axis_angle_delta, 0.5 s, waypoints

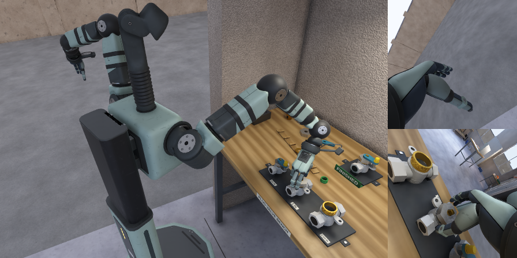R 395 -427 82, 0 0 -100, -100 -2 0, 65, tips 13 0 104, 20 78 106, 5 78 105, -9 34 55. L 75 628 320, 0 3 -100, -31 -95 -3, 81, tips 13 10 103, 18 -89 104, 3 -89 105, -11 -90 102. Base. Camera -306 -670 810, 52 62 -58, 73 -68 -7

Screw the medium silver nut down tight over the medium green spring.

right position: 0.0 0.0 0.2; rotation: -0.01 0.00 1.00 64.3; gripper: 6.6; thumb: 0.0 0.0 0.1; index: 0.0 0.0 0.0; middle: 0.0 0.0 0.0; ring: 0.0 0.0 0.0
left position: 0.0 0.2 -0.1; rotation: -1.00 -0.08 0.01 0.1
base: 0.0 0.0 0.0
